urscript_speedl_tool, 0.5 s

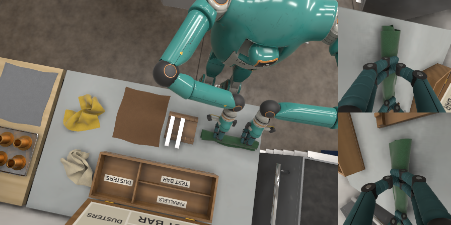R 237 917 37, -10 84 -53, 17 54 82, 0, tips 0 0 142, 12 -1 144, -12 -1 144. L 368 916 12, -11 84 -53, -17 -54 -82, 0, tips 0 -2 142, 12 1 144, -12 0 144. Base. Camera 1804, 0 99 17, 100 0 0

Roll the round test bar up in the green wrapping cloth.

speedl(in_tool([-0.001, -0.033, 0.020, 0.00, 0.00, 0.00]), a=5) # right
rq_move(255) # right
set_thumb([0.000, 0.000, 0.000]) # right
set_index([0.000, 0.000, 0.000]) # right
set_middle([0.000, 0.000, 0.000]) # right
speedl(in_tool([0.002, 0.035, 0.020, 0.00, 0.00, 0.00]), a=5) # left
rq_move(255) # left
set_thumb([0.000, 0.000, 0.000]) # left
set_index([0.000, 0.000, 0.000]) # left
set_middle([0.000, 0.000, 0.000]) # left
set_base([0.000, 0.000, 0.000])
